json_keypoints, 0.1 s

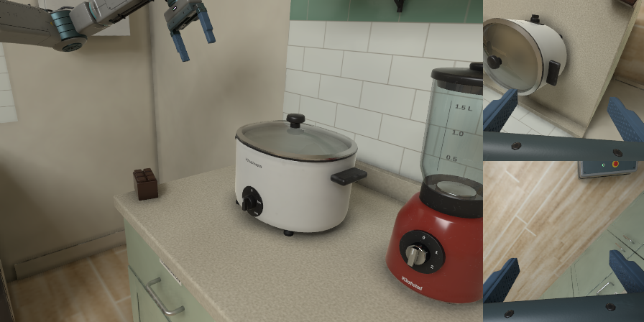R 450 -378 1277, 0 0 -100, 0 100 0, 110. L 526 575 1262, 40 -21 -89, -71 54 -45, 110. Camera 764 -373 1326, -11 93 -36, 99 13 3
{"right": {"points": [449.7, -378.0, 1397.4, 449.7, -442.9, 1277.3, 449.7, -312.9, 1277.4]}, "left": {"points": [477.7, 600.2, 1369.0, 479.5, 609.8, 1232.9, 571.8, 539.3, 1291.2]}}

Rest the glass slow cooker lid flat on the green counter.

{"right": {"points": [450.1, -377.7, 1397.3, 450.1, -442.6, 1277.2, 450.1, -312.6, 1277.4]}, "left": {"points": [501.6, 624.6, 1350.2, 504.3, 618.3, 1213.9, 606.3, 572.3, 1280.1]}}
